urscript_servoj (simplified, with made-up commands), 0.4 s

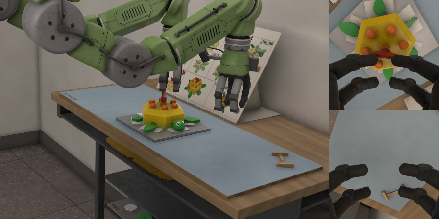R joints 7 -7 56 69 105 165 65, 495 -250 129, 0 0 -100, 84 54 0, 40, tips 19 -28 131, 18 28 131, -18 28 131, -18 -28 131. L joints -27 1 51 61 118 150 15, 487 -7 112, 0 0 -100, 64 77 0, 17, tips 18 17 131, 18 -16 131, -18 -15 130, -18 15 131. Torso joints 733. Base. Camera -344 -1142 522, 55 77 -31, 82 -57 5
right: servoj([0.1244, -0.1188, 0.9725, 1.2128, 1.8246, 2.8814, 1.1293])
right: rq_move(174)
right: set_thumb([0.019, -0.028, 0.131])
right: set_index([0.018, 0.028, 0.131])
right: set_middle([-0.018, 0.028, 0.131])
right: set_ring([-0.018, -0.028, 0.131])
left: servoj([-0.4656, 0.0260, 0.8845, 1.0716, 2.0650, 2.6162, 0.2663])
left: rq_move(220)
left: set_thumb([0.018, 0.017, 0.131])
left: set_index([0.018, -0.016, 0.131])
left: set_middle([-0.018, -0.015, 0.130])
left: set_ring([-0.018, 0.015, 0.131])
set_torso([0.733])
set_base([0.000, 0.000, 0.0000])

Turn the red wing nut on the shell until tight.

right: servoj([0.1244, -0.1309, 1.0093, 1.1887, 1.8215, 2.8848, 1.1262])
right: set_middle([-0.018, 0.027, 0.131])
left: servoj([-0.4301, 0.0664, 0.7516, 1.1882, 2.0120, 2.6786, 1.1432])
left: rq_move(221)
left: set_thumb([0.019, 0.016, 0.131])
left: set_middle([-0.018, -0.015, 0.131])
left: set_ring([-0.018, 0.016, 0.130])
set_torso([0.728])
set_base([0.000, 0.000, -0.0002])
